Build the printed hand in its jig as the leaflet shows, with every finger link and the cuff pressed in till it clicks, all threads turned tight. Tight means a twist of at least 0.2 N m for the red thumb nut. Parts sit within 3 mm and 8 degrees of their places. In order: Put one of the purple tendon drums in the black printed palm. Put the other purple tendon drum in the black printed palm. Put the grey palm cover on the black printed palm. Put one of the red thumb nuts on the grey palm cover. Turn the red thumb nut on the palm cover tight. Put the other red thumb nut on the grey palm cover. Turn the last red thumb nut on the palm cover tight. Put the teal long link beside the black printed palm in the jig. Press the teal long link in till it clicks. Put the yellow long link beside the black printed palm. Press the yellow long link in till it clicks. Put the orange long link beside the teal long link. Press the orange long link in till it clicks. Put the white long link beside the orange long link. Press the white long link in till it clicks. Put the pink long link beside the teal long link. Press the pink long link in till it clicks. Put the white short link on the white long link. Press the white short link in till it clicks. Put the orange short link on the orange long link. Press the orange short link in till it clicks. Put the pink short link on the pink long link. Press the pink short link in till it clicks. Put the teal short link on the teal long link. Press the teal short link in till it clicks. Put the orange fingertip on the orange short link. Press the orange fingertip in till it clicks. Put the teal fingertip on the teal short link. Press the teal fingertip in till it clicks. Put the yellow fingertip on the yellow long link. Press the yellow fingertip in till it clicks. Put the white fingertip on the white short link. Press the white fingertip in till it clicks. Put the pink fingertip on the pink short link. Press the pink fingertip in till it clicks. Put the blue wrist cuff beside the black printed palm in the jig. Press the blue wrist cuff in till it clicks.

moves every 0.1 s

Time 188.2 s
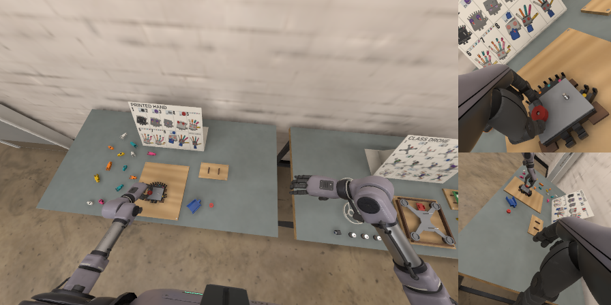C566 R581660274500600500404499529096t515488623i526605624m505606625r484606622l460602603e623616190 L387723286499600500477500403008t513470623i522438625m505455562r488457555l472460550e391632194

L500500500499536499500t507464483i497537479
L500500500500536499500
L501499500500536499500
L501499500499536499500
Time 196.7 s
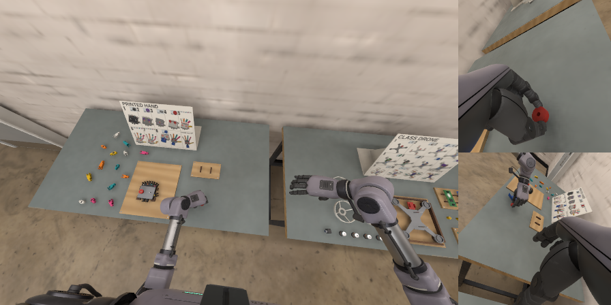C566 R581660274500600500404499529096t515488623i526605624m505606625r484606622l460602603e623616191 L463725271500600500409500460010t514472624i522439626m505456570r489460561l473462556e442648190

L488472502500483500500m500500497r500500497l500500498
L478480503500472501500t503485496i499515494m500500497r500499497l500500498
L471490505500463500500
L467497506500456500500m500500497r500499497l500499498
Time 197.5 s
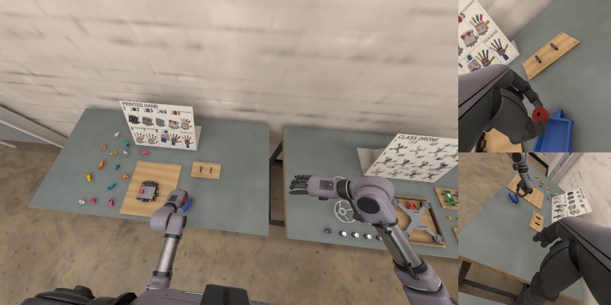C566 R581660274500600500404499529096t515488623i526605624m505606625r484606622l460602603e623616191 L439717276501600499497499400010t514472624i522439625m505456564r488458556l473461552e441643176

L466500506500452501500m500499499r500499500l500499499
L465501507500453501500
L464501508500453502500
L464501507500453502500
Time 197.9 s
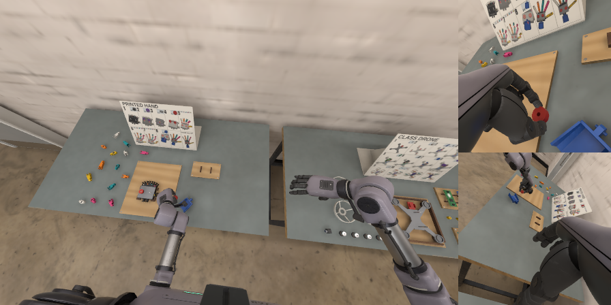C566 R581660274500600500404499529096t515488623i526605624m505606625r484606622l460602603e623616191 L424717278501600500560499420010t514472624i522439625m505455563r488457556l472460551e441644180

L464500507500451502500
L464500507500452502500
L464500507500452501500
L464501507499452501500
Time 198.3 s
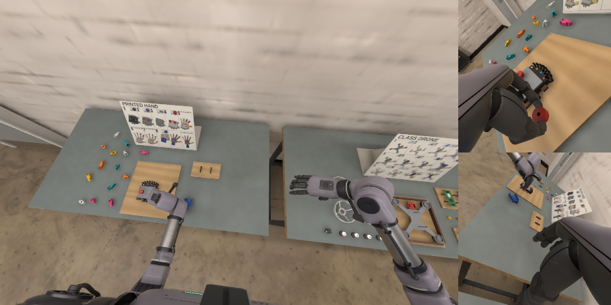C566 R581660274500600500404499529096t515488623i526605624m505606625r484606622l460602603e623616191 L411717281501600501595499468010t514472624i522439625m505455563r488457556l472460551e438649193

L464500507499452501500
L465500507499453501500
L465500506498453500500
L468499506498458500500
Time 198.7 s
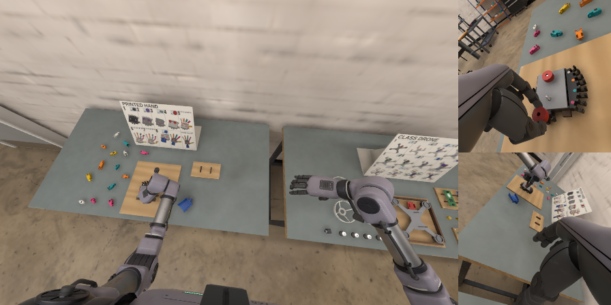C566 R581660274500600500404499529096t515488623i526605624m505606625r484606622l460602603e623616191 L395718284500600501590499543010t514472624i522439625m505455563r488457556l472460551e429651212

L473499506498464500500
L482500503499475500500t505485496
L489500502499485500500
L495500500499493500500
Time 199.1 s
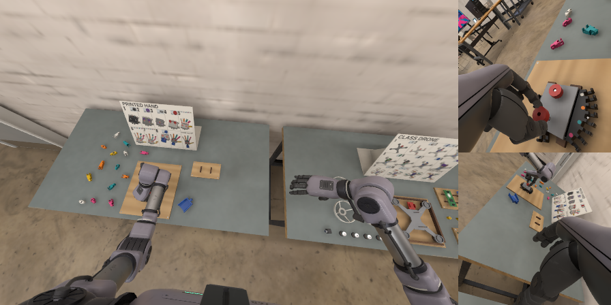C566 R581660274500600500404499529096t515488623i526605624m505606625r484606622l460602603e623616191 L388717285500600500572500569010t516472624i522439625m505455563r488457556l472460551e422649225

hold
Lt502485496
hold
hold
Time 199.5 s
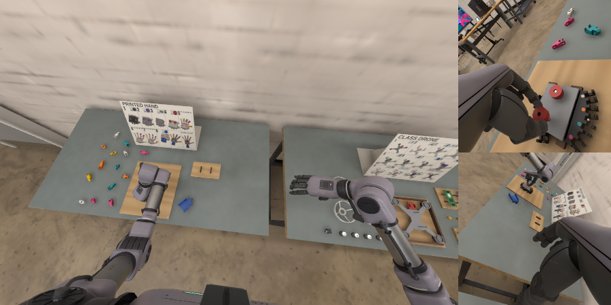C566 R581660274500600500404500529096t515488623i526605624m505606625r484606622l460602603e623616191 L388717285500600500572500570010t516472624i522439625m505455563r488457556l472460551e422648225

L500501500
L499503499
L499504499499500501500
L500505499
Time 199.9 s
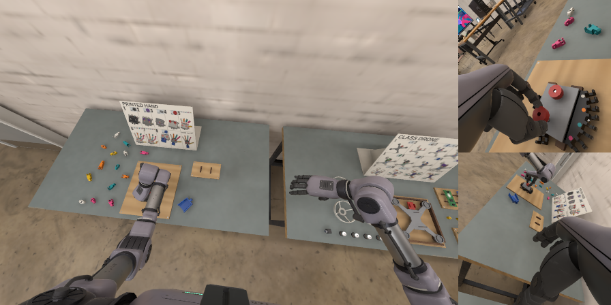C566 R581660274500600500404499529096t515488623i526605624m505606625r484606622l460602603e623616191 L387719285499600499572501570010t516472624i522439625m505455563r488457556l472460551e422648226

L501506500
L500507500
L500506500
L500504500
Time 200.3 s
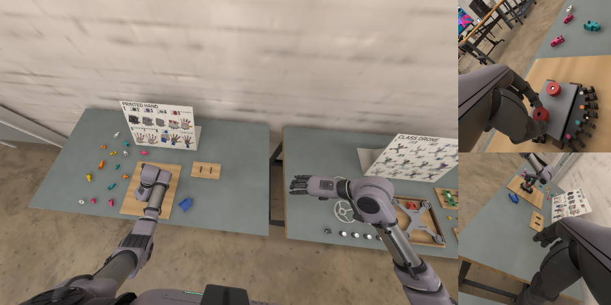C566 R581660274500600500404500529096t515488623i526605624m505606625r484606622l460602603e623616191 L388721285499600499572501570010t516472624i522439625m505455563r488457556l472460551e423649227

L500502499
hold
hold
L499501499500513500500
L499501499500528500500t501485496i499514495
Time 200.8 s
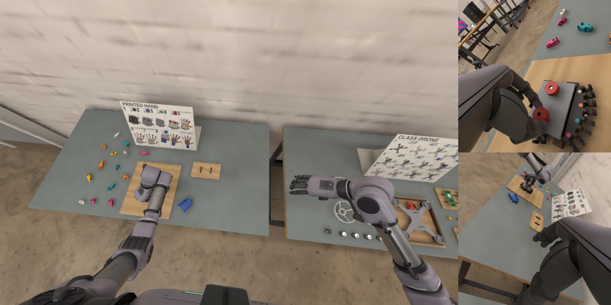C566 R581660274500600500404499529096t515488623i526605624m505606625r484606622l460602603e623616190 L387721285499600499580501560010t516472624i522439625m505455563r488457556l472460551e424649225

L499502499500543500500
L498501500500552500500
L498501499500558500500
L499501499501560500500
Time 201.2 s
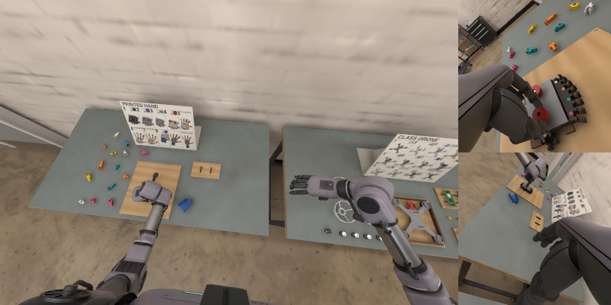C566 R581660274500600500404499529096t515488623i526605624m505606625r484606622l460602603e623616191 L387721285499600499599501489010t515472624i522439625m505455563r488457556l472460551e421649207

L499501500501559500500
L499501500501558500500
L499501500500558499500
L500501500500558499500
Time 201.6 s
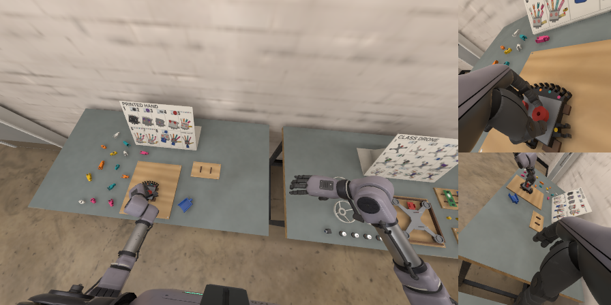C566 R581660274499600500404499529096t515488623i526605624m505606625r484606622l460602603e623616191 L386722286499600499557500418010t515472624i522439626m505455563r488457556l472460551e409642192

L500501500501551499500
L500501500501541499500
L500501500501538500500
L499501500500537500500
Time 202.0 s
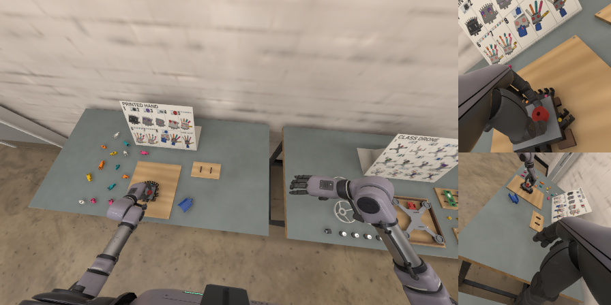C566 R581660274500600500404499529096t515488623i526605624m505606625r484606622l460602603e623616191 L387722286499600501500501400010t515472624i522439626m505455563r488457556l472460551e396634191

L499501500500537500500
L500501500499537499500
L500502499499539499500
L501501500499541499500
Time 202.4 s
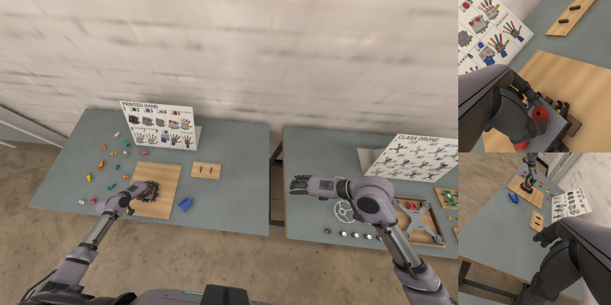C566 R581660274500600500404499529096t515488623i526605624m505606625r484606622l460602603e623616190 L387722287500600501449500414010t515471624i522439626m505455563r488457556l472460551e385628200

L501501500500543499500
L501501500500549499500
L502501500499554500500
L502501499499559500500
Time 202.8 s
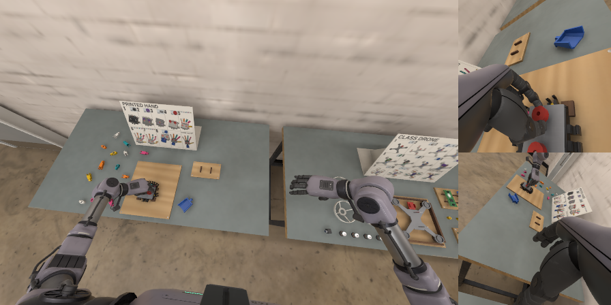C566 R581660274500600500404500529096t515488623i526605624m505606625r484606622l460602603e623616190 L387722287500600501405500469010t515471624i522439626m505455563r488457556l472460551e385629216

L502501499499559500500
L502501499499560500500
L502501498498558500500
L502501498498552500500
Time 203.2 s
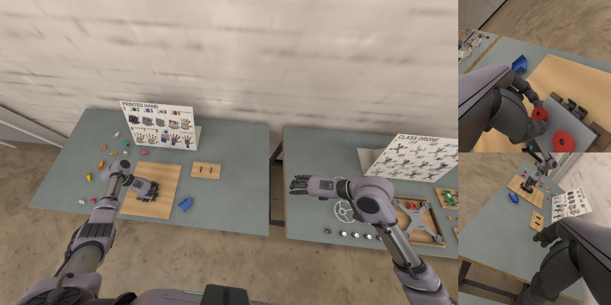C566 R581660274500600500404500529096t515488623i526605624m505606625r484606622l460602603e623616190 L388722286501600501414501551010t514472624i522439626m505455563r488457556l472460551e397635237

L502501499498540500500t503488497i499513496
L501501499499526501500t501495499i500505499
L501501499499513501500t499500500i500499500
L501500499499505501500t499500500
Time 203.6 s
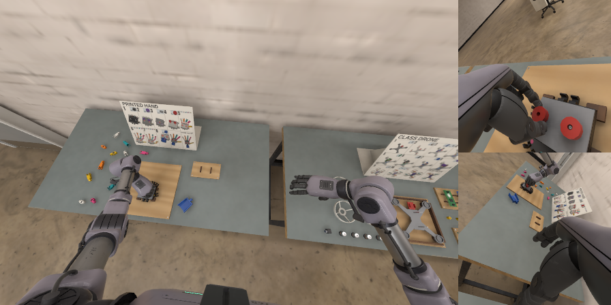C566 R581660274500600500404500529096t515488623i526605624m505606625r484606622l460602603e623616191 L388722286501600499434501575012t514473624i522438626m505455563r488457556l472460551e405637244

L501498499499501500500t499500500i500499500
L501496500500490500500t500500499i500499500
L499495501500476500500t500502500i500498500
L498495501500461500500t501505500i501493500m500501502r500501502l500501502
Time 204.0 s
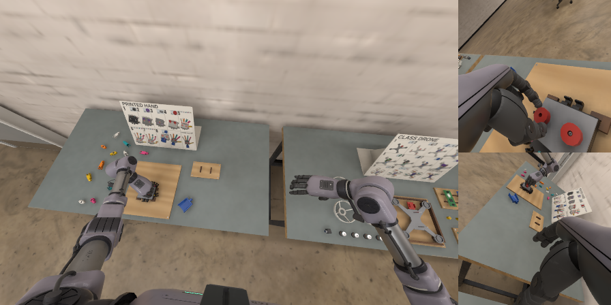C566 R581660274500600500404499529096t515488623i526605624m505606625r484606622l460602603e623616191 L388720286500600499420501559014t514475624i522436626m505455563r488457556l472460551e402636241

L498496501500449500500t501506500m500501506r500501505l500501504
L498497501501441499500t501503500m500502507r500501505l501502505
L498498501501441499500t500499500m500501507r500501505l500502505
L498499501501439499500t500498500m500500506r500501505l500501505
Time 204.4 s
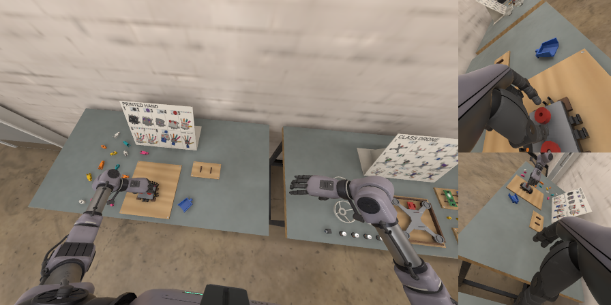C566 R581660274499600500404499529096t515488623i526605624m505606625r484606622l460602603e623616191 L387719287500600499402499482020t515478624i523430626m505457571r488459562l473463557e387631224

L499499500501440499500r500501504
L499499500502444499500r500501503
L499499500502453499500
L499500500502457500500
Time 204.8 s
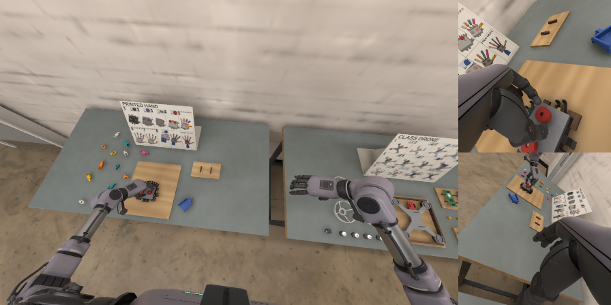C566 R581660274499600500404499529096t515488623i526605624m505606625r484606622l460602603e623616191 L386719287500600499441500419019t515477624i523430626m505457574r489460566l473462559e381625205

L500500499501459500500
L501499499502461500500
L501499501502463500500
L501499500502463500500
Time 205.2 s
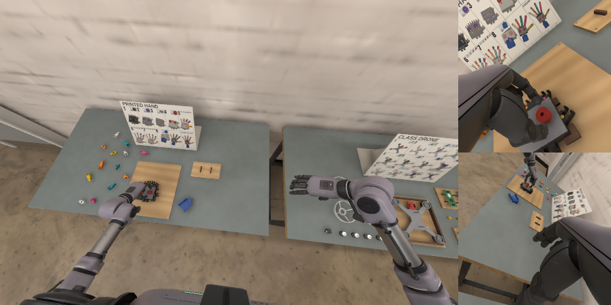C566 R581660274500600500404499529096t515488623i526605624m505606625r484606622l460602603e623616191 L386719286501600500493500400019t515477624i523430626m505457574r489460566l473462559e389629193

L501500500501462500500
L501500499501461501500
L500500500501455501500
L500500500500448501500
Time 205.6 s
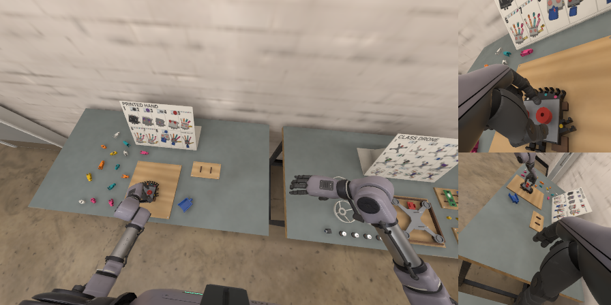C566 R581660274500600500404500529096t515488623i526605624m505606625r484606622l460602603e623616191 L386719285501600501552500414019t515477624i523430626m505457574r489460566l473462559e401637189

L501500500500442501500
L502500500500441501500
L502500499500440501500
L501500499500440501500
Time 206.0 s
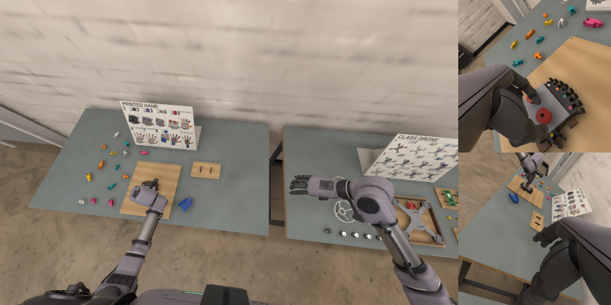C566 R581660274500600500404500529096t515488623i526605624m505606625r484606622l460602603e623616191 L387719285500600501599500483019t515477624i523430626m505457574r489460566l473462559e417646199

L502502500499441500500
L502505500499441500500i500502500
L503505501498447500500t500496500i499505500
L502504501498458500500t500495500i499506500
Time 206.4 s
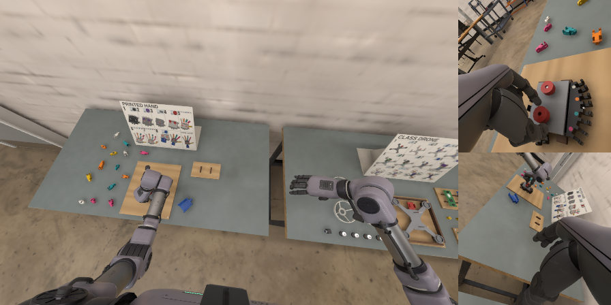C566 R581660274500600500404500529096t515488623i526605624m505606625r484606622l460602603e623616190 L388721285500600501582499557016t515476624i522433626m505457574r489460566l473462559e423649220

L501502501498475500500i499506500
L500501500499489501500t500496500i499506500
Lt500501500i499506500
Lt501498500i500504499
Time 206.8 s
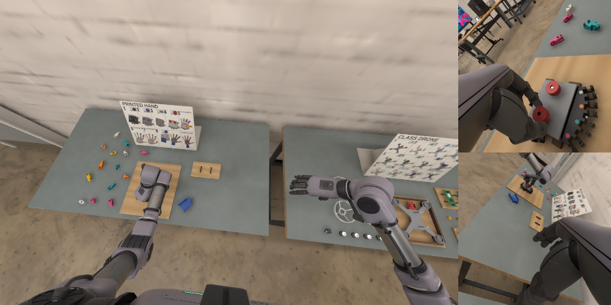C566 R581660274500600500404500529096t515488623i526605624m505606625r484606622l460602603e623616191 L388722285499600500572500570012t515474624i522438627m505457574r489460566l473462559e423649227

Lt501492498i499508497m500500499r500500499l500500499
Lt501486496i499512495m500500497r500500497l500500497
Lt502485496i499514495
Lt502485496i499515495m500500497r500500497
Lm500500497r500500497l500500498
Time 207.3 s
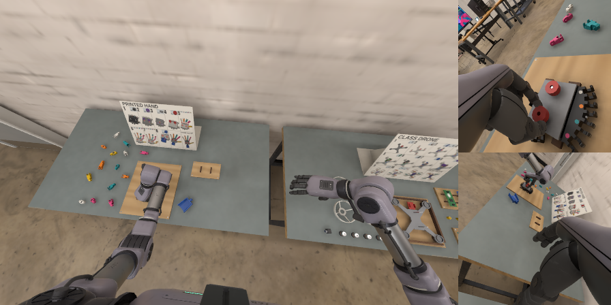C566 R581660274500600500404499529096t515488623i526605624m505606625r484606622l460602603e623616191 L388722285499600500572500570009t514472624i522439626m505457571r489460563l473462556e423649227

L500500500500509499500m500500497l500500498
L499500500500522499500m500500497r500500497l500500498
L499500499500538500500m500500497r500499497l500499498
L499500499500550500500
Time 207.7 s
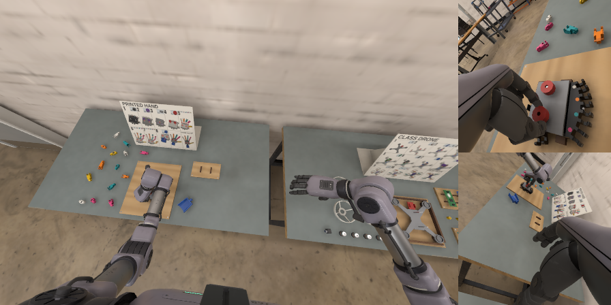C566 R581660274500600500404499529096t515488623i526605624m505606625r484606622l460602603e623616191 L387722285500600500589500546009t514472624i522439626m505457567r489460559l473462554e424649219

L498500499501557500500m500500497r500499498l500499498
L498500500501559500500
L499500501501560500500m500499498r500499498l500499498
L499500501501559500500
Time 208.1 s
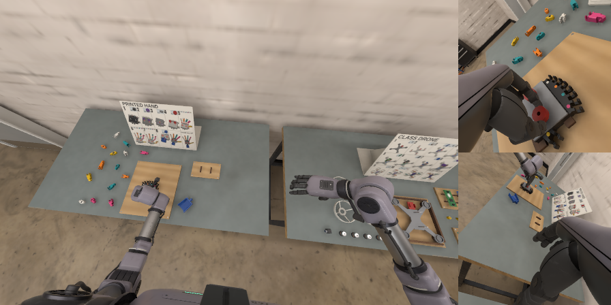C566 R581660274499600500404499529096t515488623i526605624m505606625r484606622l460602603e623616191 L387722285500600499594500465009t514472624i522439626m505456564r488458557l473461552e417646200

L499500501501560500500
L500500501501559499500
L500500501501553499500
L500500501501544499500
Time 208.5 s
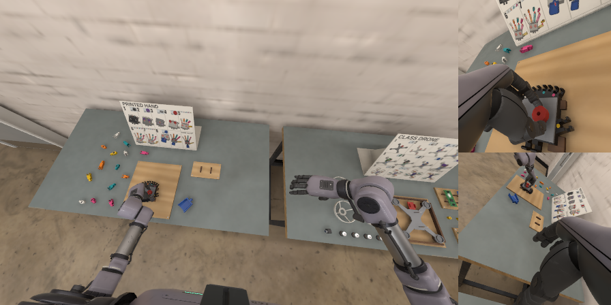C566 R581660274499600500404499529096t515488623i526605624m505606625r484606622l460602603e623616191 L386722286500600499538500408010t514472624i522439626m505456564r488458556l472460551e403638191

L500500501501540499500
L500500501500539499500
L500500500500538499500
L500500500500537500500
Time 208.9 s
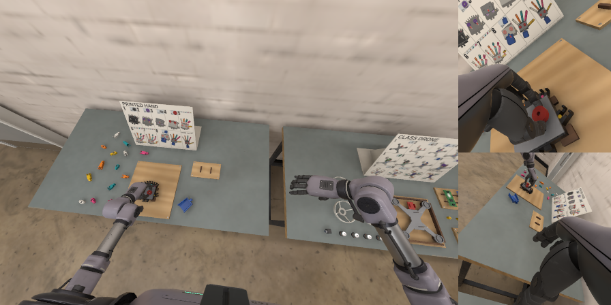C566 R581660274500600500404499529096t515488623i526605624m505606625r484606622l460602603e623616191 L387722286500600500483500401010t514472624i522439626m505456564r488458556l472460551e391631194

L500500500499538500500
L501500500499540499500
L501500501499542499500
L502500500499547499500
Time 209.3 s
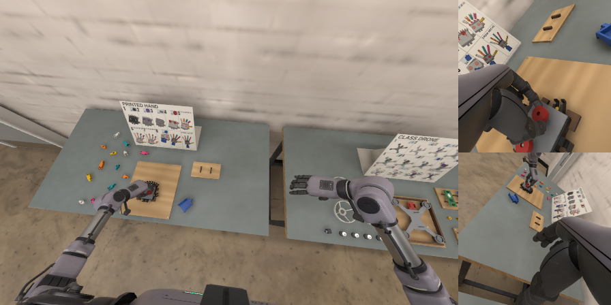C566 R581660274500600500404500529096t515488623i526605624m505606625r484606622l460602603e623616191 L387722287499600500433500426010t514472624i522439626m505456564r488458556l472460551e383627206

L502500500499553499500
L502500500499557499500
L502500500499559499500
L502500499499560500500
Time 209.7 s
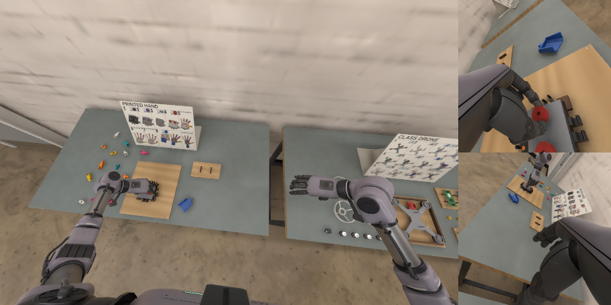C566 R581660274500600500404500529096t515488623i526605624m505606625r484606622l460602603e623616191 L388722287500600501400500496010t514471624i522439626m505456564r488458556l472460551e389632225

L502500499499560500500
L502500498498553500500
L502500499498542501500t503487497m500499499r500499500l500499500
L501500499498528501500t501494499i499507498
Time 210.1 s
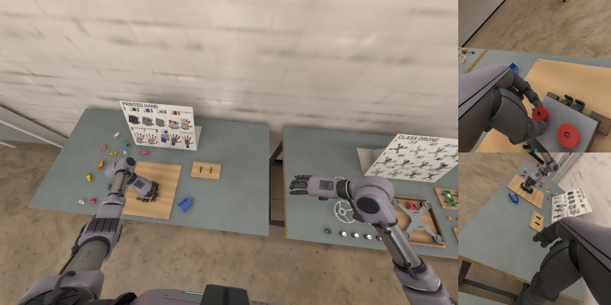C566 R581660274500600500404500529096t515488623i526605624m505606625r484606622l460602603e623616190 L388722286501600501424500565010t514472624i522439626m505455563r488458556l472460551e402636241

L501500499499515501500t499500500i500499500m500501500r500501500l500501500
L500499500499507500500t499500500m500501501r500501500l500501500
L500498500i500499500
L500496500500492500500t500500499i500499500
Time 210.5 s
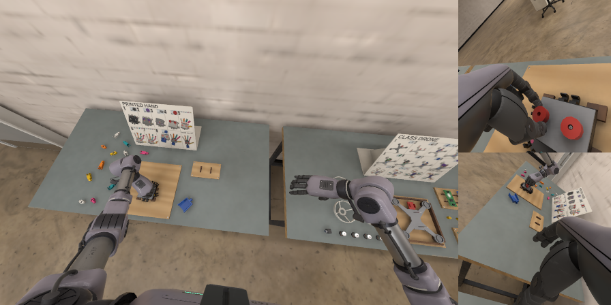C566 R581660274500600500404500529096t515488623i526605624m505606625r484606622l460602603e623616191 L388722286501600500434501575012t514473624i522437626m505456564r488458556l472461551e405637244

L500495500500479501500t500501500i500499500
L498495500500464501500t501505500i501495500m500500501r500500501l500500501
L498495502500451500500t501507500i501493499m500501505r500501505l500501504
L498496501500443499500t501505500m500500506r500502507
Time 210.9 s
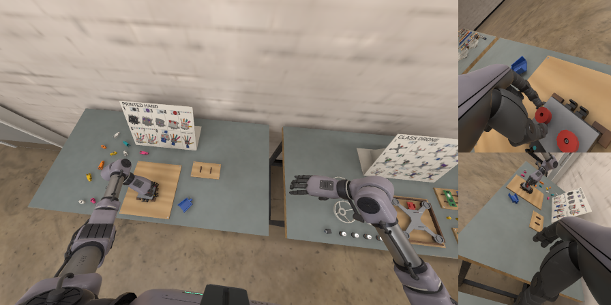C566 R581660274499600500404499529096t515488623i526605624m505606625r484606622l460602603e623616191 L388720287499600500407499536018t514477624i522433626m505456565r488458557l473461552e395635234

L498498501501441499500t500501500m500500506r500502506l500501505
L498499500501441499500t500498500i500499500m500500506r500501505l500501505
L498499500501439499500
L498499499501444499500r500500503
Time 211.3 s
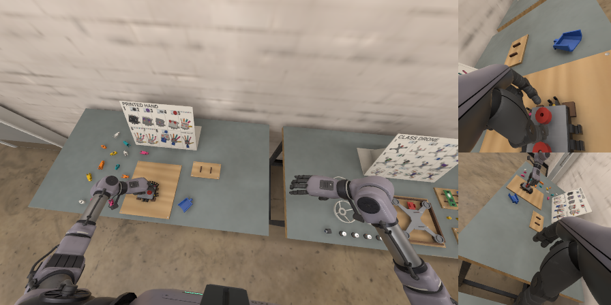C566 R581660274499600500404499529096t515488623i526605624m505606625r484606622l460602603e623616191 L387719287499600498411498454020t515478624i523429625m505457573r489460565l473463559e383627214

L499500499502451499500m500500501
L499500499502457500500
L500500499502458500500
L501499500502461500500
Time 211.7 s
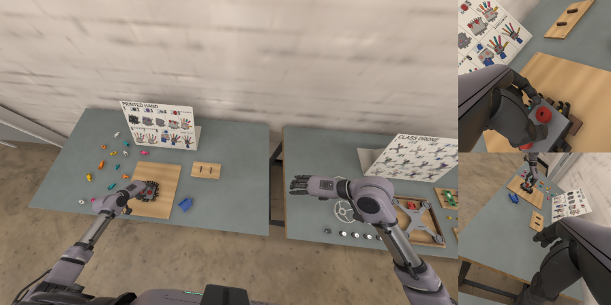C566 R581660274499600500404499529096t515488623i526605624m505606625r484606622l460602603e623616191 L386719286500600498459499409020t515478624i523430625m505457574r489460566l473463559e384626199

L501499500501462500500
L501499500501462500500
L501500499501461501500
L501500499501460501500
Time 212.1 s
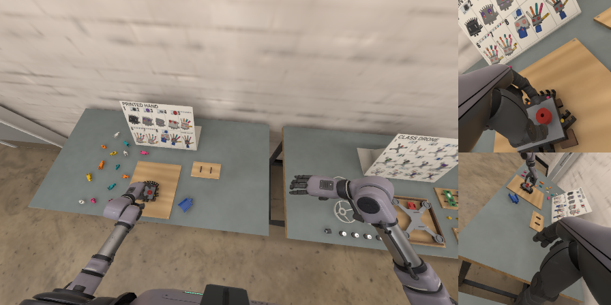C566 R581660274500600500404499529096t515488623i526605624m505606625r484606622l460602603e623616191 L386719286501600499513499401020t515478624i523430625m505457574r489460566l473463559e395633190

L500500499501454501500
L500500500501447501500
L501501499500442501500
L502500499500440501500
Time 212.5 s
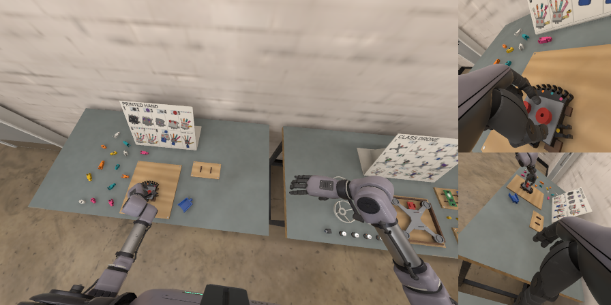C566 R581660274500600500404500529096t515488623i526605624m505606625r484606622l460602603e623616191 L386719285502600500576499434020t515478624i523430625m505457574r489460566l473463559e409642192

L501499499500440501500
L501500500499440501500
L502502500499440501500
L503505501498441501500
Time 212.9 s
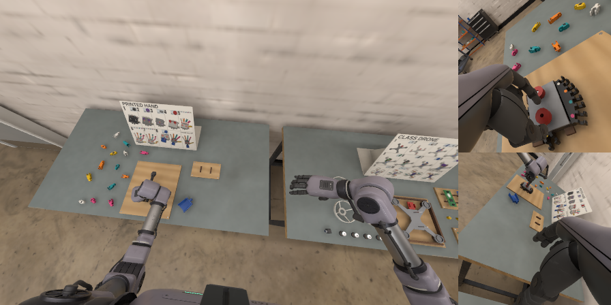C566 R581660274500600500404500529096t515488623i526605624m505606625r484606622l460602603e623616190 L387720285501600501599499515020t515478624i523430625m505457574r489460566l473463559e421649209

L503506500498448501500t501496500i500503500
L502504501498458501500i500504500
L501503500499475500500t500496500
L500501500499489500500t500496500i500504500
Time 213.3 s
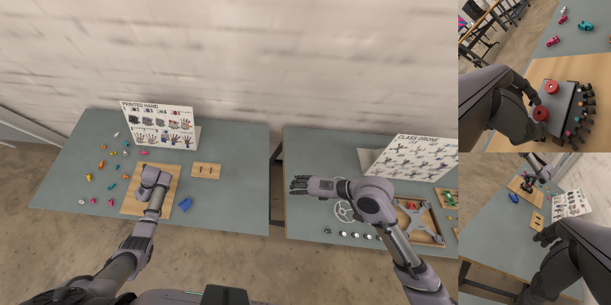C566 R581660274500600500404500529096t515488623i526605624m505606625r484606622l460602603e623616190 L388722285500600501574500568014t515474624i522433625m505457574r489460566l473463559e423649226

Li500504500
Lt500497500i500504500
Lt500501500i500504500
Lt500497499i500503499
Lt501491498i500508497m500500498r500499498l500500498
Lt501485496i499512495m500500497r500500497
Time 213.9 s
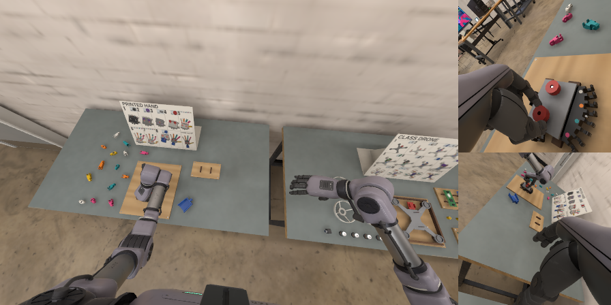C566 R581660274500600500404500529096t515488623i526605624m505606625r484606622l460602603e623616191 L388722285500600500572500569010t515472624i522437625m505457574r489460566l473463559e423649227

Li499512496m500500497l500500497
L500500500500509500500i499512496m500500497r500500497
L499500500500522500500m500500497r500500497l500500498
L499500499500538500500t502487497m500500497l500500498
